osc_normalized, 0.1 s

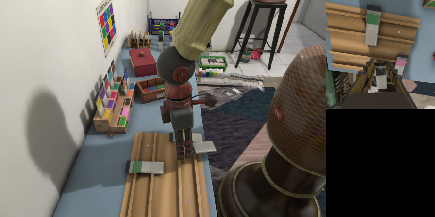R 549 143 60, -11 -1 -99, 15 -99 -1, 39. Camera 611 536 553, -1 -76 -65, -100 1 0

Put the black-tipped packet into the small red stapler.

[-0.045, -0.134, 0.001, 0.004, 0.001, 0.058, 0.42]
